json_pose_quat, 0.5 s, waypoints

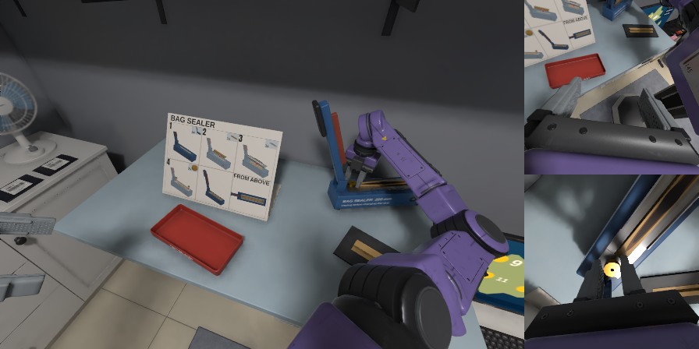R 289 -680 939, 0 0 -100, -99 -11 0, 29. L 449 47 1167, -22 -75 -62, -97 26 3, 94. Base. Camera 110 -60 1452, 54 -53 -65, -71 -71 0
{"right": {"position": [0.289, -0.680, 0.939], "rotation": [0.002, 0.745, -0.667, 0.001], "gripper": 0.029}, "left": {"position": [0.449, 0.047, 1.167], "rotation": [0.355, 0.553, -0.709, 0.255], "gripper": 0.094}, "base": [0.000, 0.000, 0.000]}

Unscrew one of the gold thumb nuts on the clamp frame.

{"right": {"position": [0.284, -0.678, 0.938], "rotation": [0.002, 0.325, -0.946, 0.000], "gripper": 0.033}}
